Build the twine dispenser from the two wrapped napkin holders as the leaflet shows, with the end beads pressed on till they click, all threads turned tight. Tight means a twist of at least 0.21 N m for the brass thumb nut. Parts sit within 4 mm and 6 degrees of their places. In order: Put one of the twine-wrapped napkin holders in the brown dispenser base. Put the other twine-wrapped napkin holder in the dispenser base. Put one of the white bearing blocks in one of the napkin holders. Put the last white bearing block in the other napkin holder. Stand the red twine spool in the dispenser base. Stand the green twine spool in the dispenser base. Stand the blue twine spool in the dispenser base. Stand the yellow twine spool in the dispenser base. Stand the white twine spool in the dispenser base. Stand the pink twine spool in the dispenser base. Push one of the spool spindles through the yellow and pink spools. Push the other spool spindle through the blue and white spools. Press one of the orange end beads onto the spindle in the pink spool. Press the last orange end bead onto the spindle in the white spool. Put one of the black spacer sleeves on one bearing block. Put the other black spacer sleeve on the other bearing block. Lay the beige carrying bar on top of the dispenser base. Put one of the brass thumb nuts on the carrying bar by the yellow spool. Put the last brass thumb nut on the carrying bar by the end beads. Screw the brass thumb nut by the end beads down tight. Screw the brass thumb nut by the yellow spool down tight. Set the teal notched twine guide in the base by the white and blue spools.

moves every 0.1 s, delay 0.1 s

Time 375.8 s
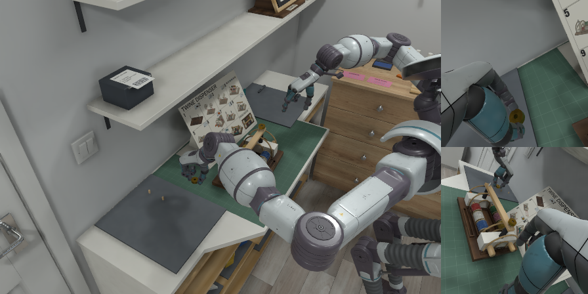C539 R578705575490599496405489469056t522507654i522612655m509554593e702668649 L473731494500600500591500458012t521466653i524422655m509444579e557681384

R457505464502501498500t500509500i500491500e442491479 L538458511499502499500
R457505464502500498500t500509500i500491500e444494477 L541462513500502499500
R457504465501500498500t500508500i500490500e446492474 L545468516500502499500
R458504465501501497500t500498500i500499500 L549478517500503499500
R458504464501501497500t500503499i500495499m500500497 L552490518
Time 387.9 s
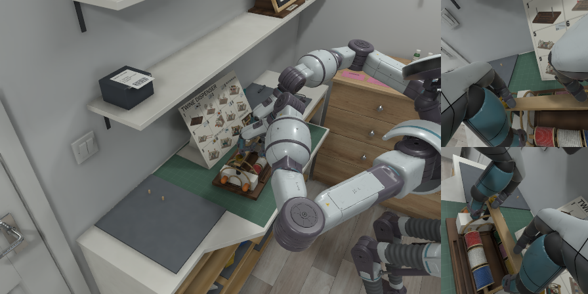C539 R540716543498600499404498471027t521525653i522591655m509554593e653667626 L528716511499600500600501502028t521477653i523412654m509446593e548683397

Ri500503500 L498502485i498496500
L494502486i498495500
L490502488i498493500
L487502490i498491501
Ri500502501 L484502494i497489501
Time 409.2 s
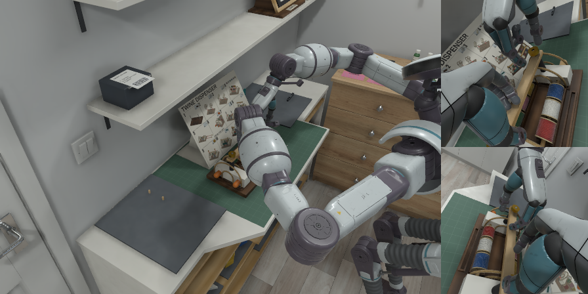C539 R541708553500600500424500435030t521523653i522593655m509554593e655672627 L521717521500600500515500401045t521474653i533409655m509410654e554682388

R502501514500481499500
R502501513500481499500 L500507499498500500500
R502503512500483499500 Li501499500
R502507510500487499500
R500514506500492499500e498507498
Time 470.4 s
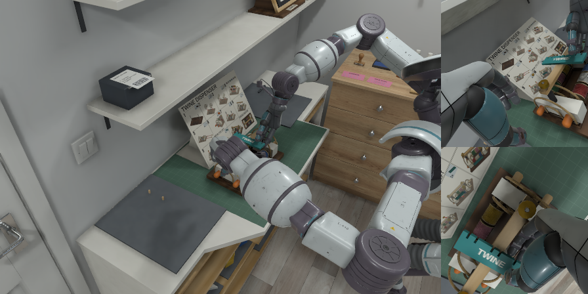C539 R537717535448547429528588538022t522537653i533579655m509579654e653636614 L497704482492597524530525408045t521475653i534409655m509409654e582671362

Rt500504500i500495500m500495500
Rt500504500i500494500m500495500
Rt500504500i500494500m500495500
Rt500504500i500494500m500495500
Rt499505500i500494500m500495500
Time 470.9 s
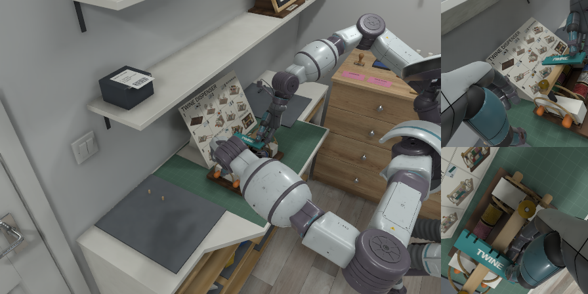C539 R537717535448547429528588538008t522542653i534571655m509572655e653635614 L497704482492597523530525408045t521475653i534409655m509409654e582671362

Rt499500500i500499500m500498500
Rt501509497i499495498m500497498
Rt502519493i498492496m499493495
Rt503525490i497489495m499490494
Rt503523491
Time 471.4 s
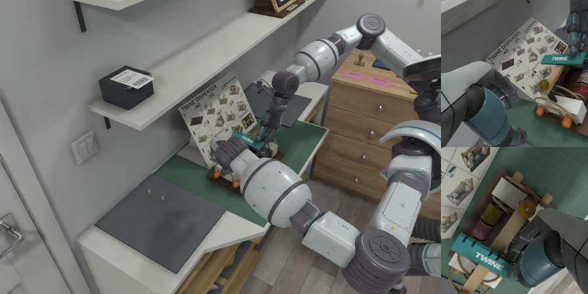C539 R537717535448547428528588538003t521544653i534567655m509569654e653635614 L497704482492597524530525408045t521475653i534409655m509409654e582671362

Ri498489496m499489495
Rt503522492
hold
hold
Rt502512497i499494498m499495498
Rt500501500i499500500m500499500
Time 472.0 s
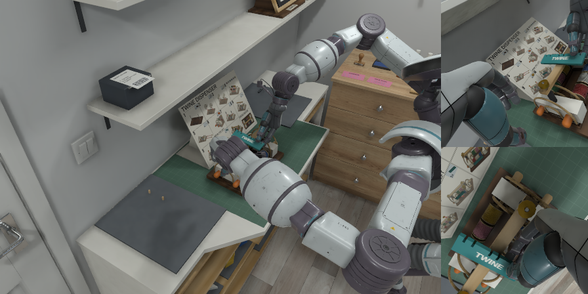C539 R537717535448547428528588538002t521545653i534567655m509569654e653635614 L497704482492597524530525408045t521475653i534409655m509409654e582671362

Rt500500499i500501500m500501500
Rt500500499i500501500
Ri500501500m500501500
Rt500499500i500501500m500501500
Rt500496500i500506500m500506500
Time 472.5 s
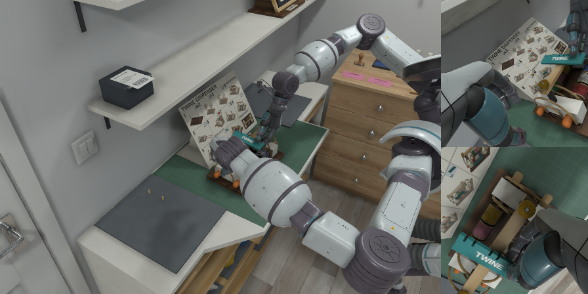C539 R537717535448547428528588538007t521543653i534569655m509571654e653636614 L497704482492597523530525408045t521475653i534409655m509409654e582671362

Rt500491500i500509499m500509500
Rt501489500i500513499m500511500
Rt501493501i500509500m500507500
Rt500498500
Rt500501500
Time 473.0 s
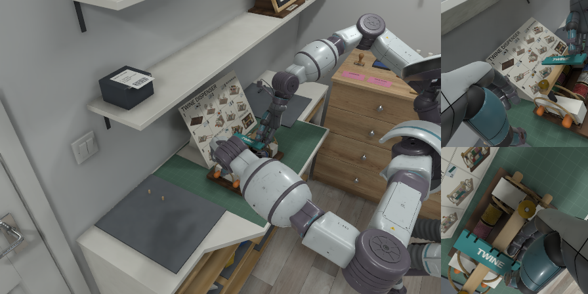C539 R537717535448547429528588538030t521532653i534582654m509582654e653635614 L497704482492597523530525408045t521475653i534409655m509409654e582671362

Rt500501500
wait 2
R498500498500501500500
R497500496500503501500
R496500494500503501500
R497500495500503501500
R498501497
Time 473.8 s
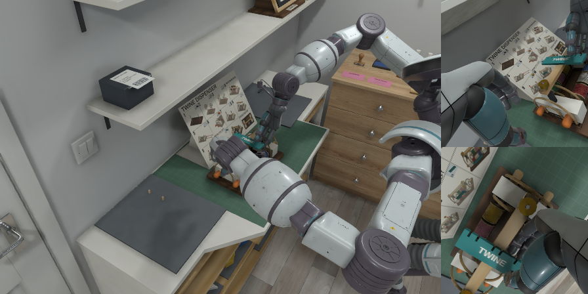C539 R536717533446547430528588537030t521532653i534583655m509583654e652634613 L497704482492597523530525408045t521475653i534409655m509409654e582671362

hold
hold
Rt500502500i500498500m500498500
Rt500505500i500495500m500495500
Ri500495500
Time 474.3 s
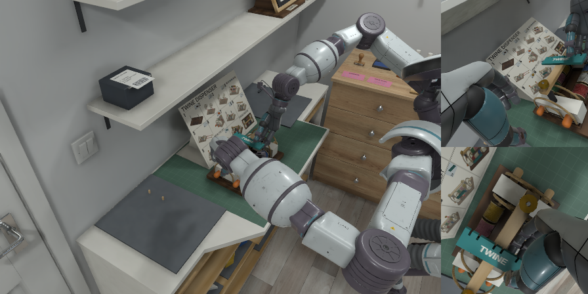C539 R535717533445547431529589537028t521534653i534582655m509582654e652634612 L497704482492597523530525408045t521475653i534409655m509409654e582671362

Rt500504500i500495500m500495500
Rt500504500i500495500m500495500
Rt500504500i500495500m500495500
Rt500504500i500494500m500495500
Rt500504500i500494500m500495500
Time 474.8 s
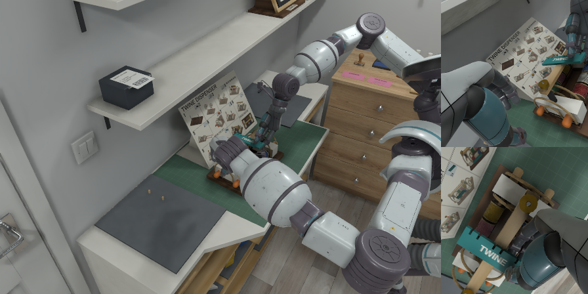C539 R535717533445547431529589537013t522540653i534574655m509574654e652634612 L497704482492597523530525408045t521475653i534409655m509409654e582671362

Rt500504500i500494500m500495500
Rt500504500i500494500m500495500
Rt500501500i499498500m500499500
Rt501510497i498496498m500497498
Rt502519493i498492496m499493495
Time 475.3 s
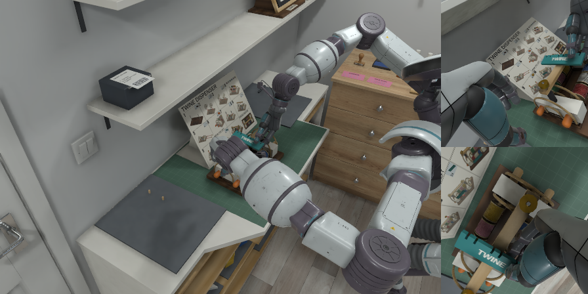C539 R535717533445547431529589537006t522542654i534568655m509569655e652634612 L497704482492597523530525408045t521475653i534409655m509409654e582671362

Rt502524491i498489495m499490494
hold
Rm499489495
R500500500
Rt503523492
hold
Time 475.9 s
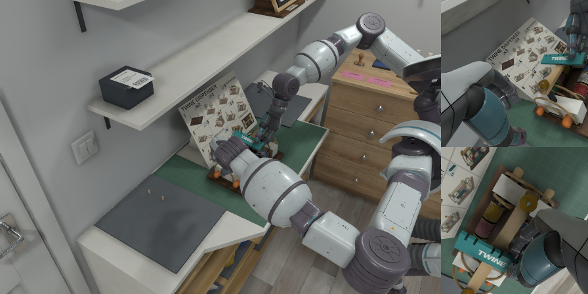C539 R535717533445546431529589537002t521545653i534567654m509568654e652634612 L497704482492597524530525408045t521475653i534409655m509409654e582671362

hold
R502497503
R505493506
R506490509
R506491508
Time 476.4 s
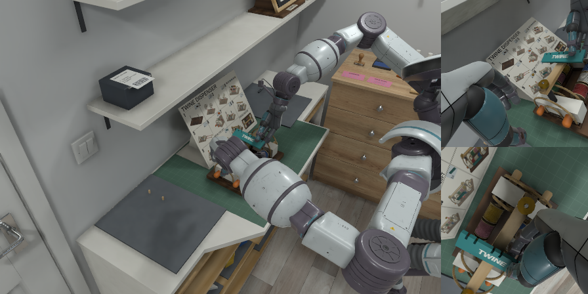C539 R536716534445547431529589537002t521545653i534567654m509568654e653633613 L497704482492597524530525408045t521475653i534409655m509409654e582671362

R504494505
hold
hold
hold
hold
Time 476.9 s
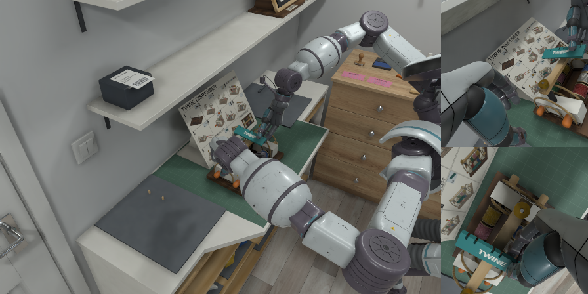C539 R538714536445547431529588537002t521545653i534567654m509568654e655632615 L497704482492597524530525408045t521475653i534409655m509409654e582671362

R502497497506495500500
R504494494513490501500
R505492492517487501500e494474477
R506493491517487501500e494481481
R505493492516487501500e493496490
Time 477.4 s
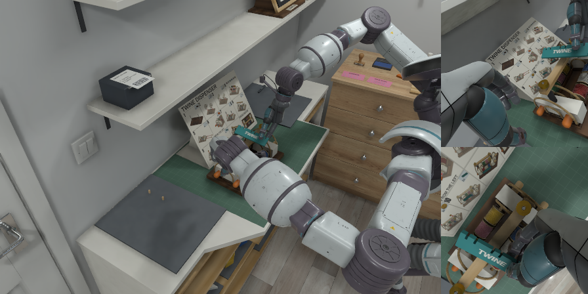C539 R540712534454558433522581554002t521545653i534567654m509568654e654627610 L497704482492597523530525408045t521475653i534409655m509409654e582671362

R505495493516487501500e491508497
R503495495516487502500e490514500
R503495494516487502500e489514499
R502496494516487502500e489511496
R501497494516487501500e488508493
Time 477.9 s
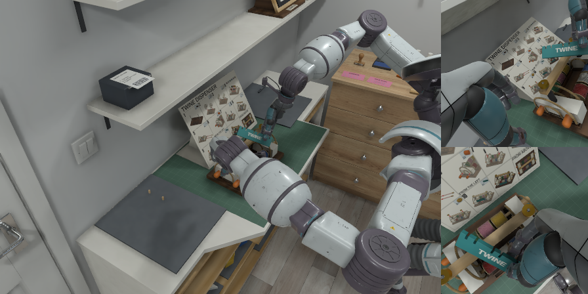C539 R542710531467574442505563578002t521545653i534567654m509568654e650629607 L497704482492597523530525408045t521475653i534409655m509409654e582671362

R501499496517487501500e489507493
R500499497517487502500e489508493
R500500497516487502500e488514496
R500501498516488502500e488518498
R499501499516488502500e487522499
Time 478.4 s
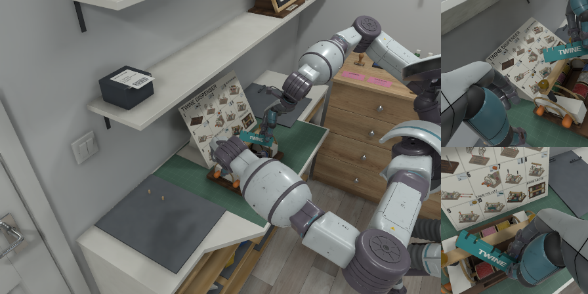C539 R543710530476588459484538591002t521545653i534567654m509568654e644634604 L497704482492597523530525408045t521475653i534409655m509409654e582671362

R500503498516487501500e486525498
R500504498516487501500e487526499
R501506498516487502500e488524498
R502507498516487502500e491512495
R503509498516487502500e493508495
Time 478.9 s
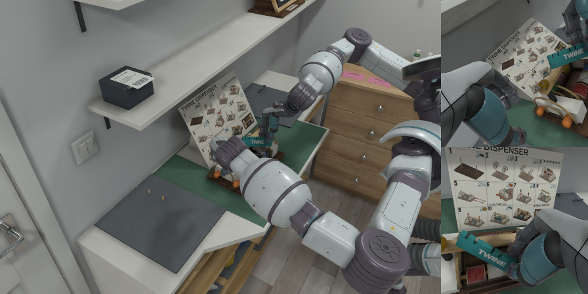C539 R543712531481596480462512592002t521545653i534567654m509568654e638646604 L497704482492597523530525408045t521475653i534409655m509409654e582671362

R505512497516487502500e493511496
R506514497516487502500e494510497
R507517498516487501500e493514497
R507518498516487501500e493521500
R508521498516488502500e492533503
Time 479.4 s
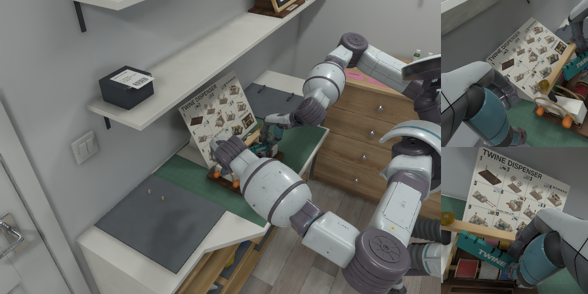C539 R546718531481598503442486580002t521545653i534567654m509568654e635650602 L497704482492597524530525408045t521475653i534409655m509409654e582670362

R509521497516487502500e493535503 Le500501500
R509522497516487501500e494537503
R508520498516488501500e496536504
R506521499511491501500e497537503
R503521500506495501500e499536504
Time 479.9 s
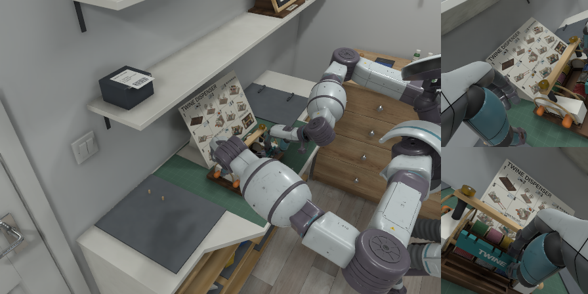C539 R550728531475594525427465559002t521545653i534567654m509568654e632667603 L497704482492597524530525408045t521475653i534409655m509409654e582671362

R500521501e500537503
R499518501e501536503
R499512501e501525502
R499505501e500511500
hold
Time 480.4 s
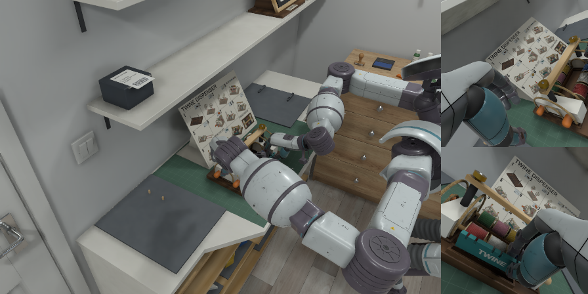C539 R550736531474593527426463556002t521545653i534567654m509568654e632684605 L497704482492597523530525408045t521475653i534409655m509409654e582671362

hold
hold
R500501500
R500502500
R500503500
R500503499t504524491m499490496
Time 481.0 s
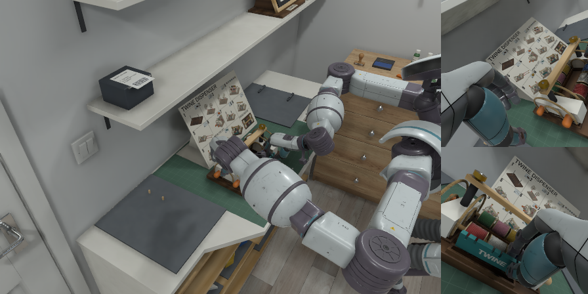C539 R550737531474593527426463556002t521545653i534567654m509568654e632685605 L497704482492597523530525408045t521475653i534409655m509409654e582671362

hold
hold
hold
R500501501500499499500
R501502501
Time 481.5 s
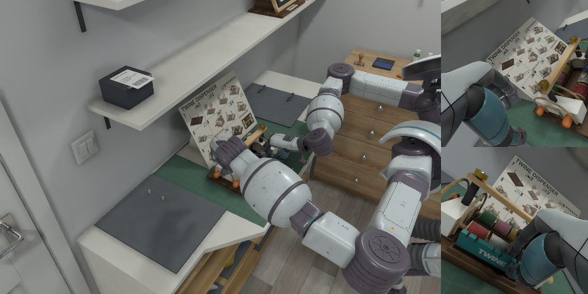C539 R550737531474593527426463556002t522545653i534567654m509568654e631685605 L497704482492597523530525408045t521475653i534409655m509409654e582671362

R501503500500499499500
Re501510500
R500502499e501515500
R501502500e501518499
R501502500e501513500
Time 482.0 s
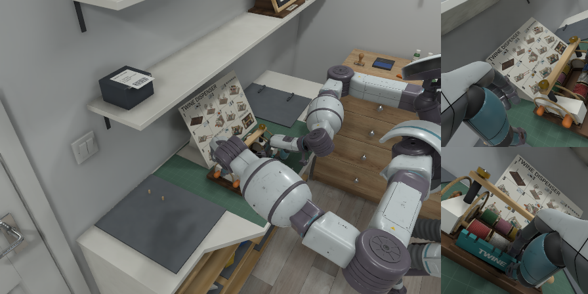C539 R550739531475593527425464555002t522545653i534567654m509568654e632688605 L497704482492597523530525408045t521475653i534409655m509409654e582670362

R500501499
R499502499
R499503500499500501500
R500504501497500501500
R501504502496500502500
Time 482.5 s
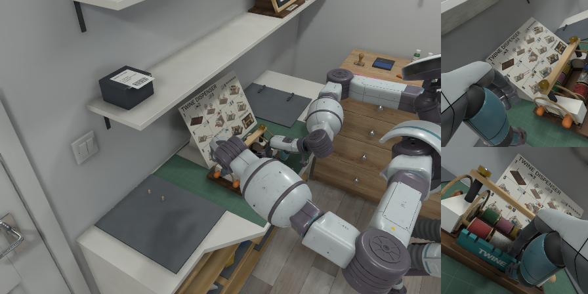C539 R550740530475593526425464556002t522545653i534567654m509568654e632692605 L497704482492597524530525408045t521475653i534409655m509409654e582671362

R501503501497500502500
hold
hold
R500500500
hold
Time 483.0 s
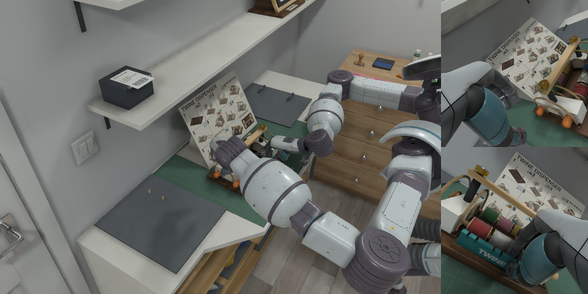C539 R550741531473593523426465557002t522545653i534567654m509568654e634695607 L497704482492597524530525408045t521475653i534409655m509409654e582671362

Rt502518494i498493498m499493497
Rt501506498i499498499m500497499
R501500499t500499500i500500499m500501500
Ri500501500
Rm500501500
Rt500499500i500501500
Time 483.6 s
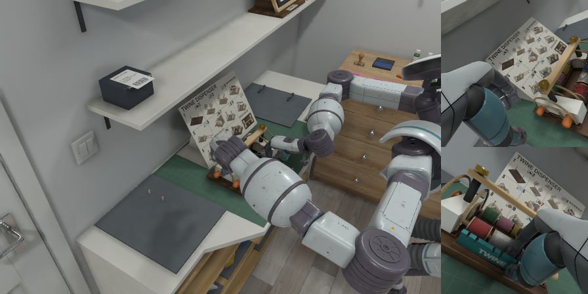C539 R550741531473593523426465557006t522543653i534569654m509569655e634695607 L497704482492597523530525408045t521475653i534409655m509409654e582671362

Rt500497500i500502500m500503500
Rt500496499i500503499m500503499
Rt500498500
Rt500501500i500503500m500502500
hold
